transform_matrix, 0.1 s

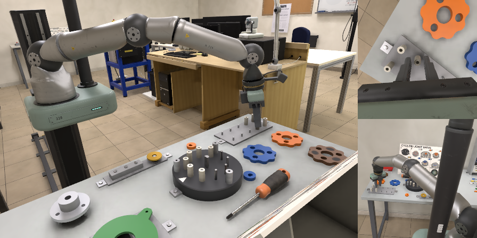R 592 520 35, 11 11 -99, 68 -73 0, 26. Base. Camera 1055 -118 389, -76 51 -40, 58 81 -6
matrix: 0.722 0.683 0.115 0.592 0.674 -0.731 0.105 0.520 0.156 0.001 -0.988 0.035; gripper: 0.026
base: 0.000 0.000 0.000

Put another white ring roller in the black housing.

matrix: 0.722 0.682 0.115 0.592 0.674 -0.731 0.106 0.519 0.156 0.001 -0.988 0.035; gripper: 0.000
